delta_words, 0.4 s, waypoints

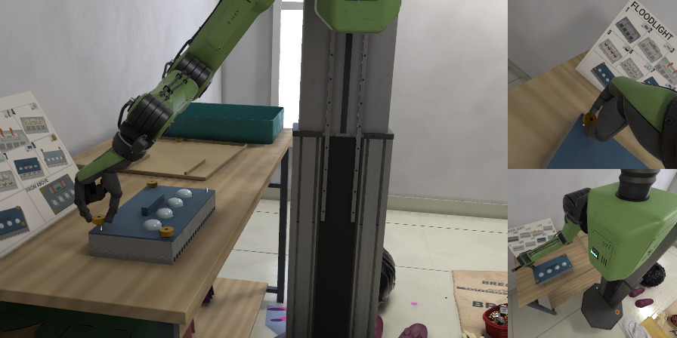R -292 382 954, 0 100 0, -100 0 5, 12, tips 15 28 124, 15 66 125, 7 45 63, -10 42 56. Base. Camera 461, 0 28 96, 100 -2 0

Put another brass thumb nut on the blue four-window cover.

R down 9 away 1 tipaway 0 close 12t501509498i501492498m500500500r500499501 B500500500
